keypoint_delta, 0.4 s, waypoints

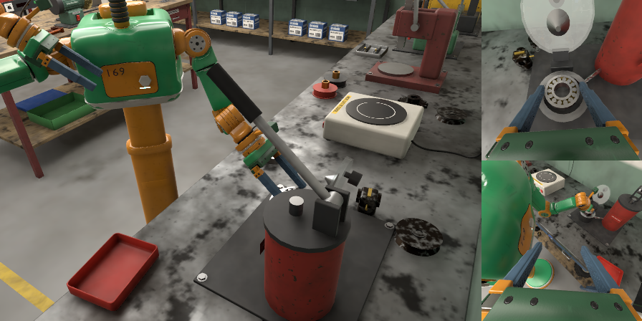R -343 309 802, 74 67 10, 15 -2 -99, 80. L 110 555 677, 64 66 -39, -51 -1 -86, 72. Camera 637, -2 56 83, 100 3 0

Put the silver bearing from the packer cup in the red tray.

R499500500500500500500500500 L449481493476498491488498457
